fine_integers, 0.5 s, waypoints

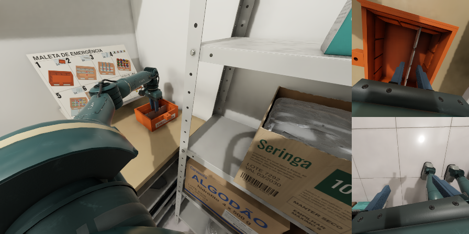R -104 -301 478, -1 0 -100, -31 95 0, 110. L 466 634 905, 0 0 -100, -2 100 0, 31. Base. Head 46 35. Camera 91 63 1316, 57 58 -58, 72 -70 0
-10403,-30050,47789,4961,-30954,0,11000,46620,63423,90479,336,-31379,29,3105,0,0,0,7987,6181

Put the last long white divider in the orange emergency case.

-10399,-30050,47777,4961,-30957,-2,11000,37752,62391,97504,-2717,-31282,7,3105,-6,-18,4,7959,6181
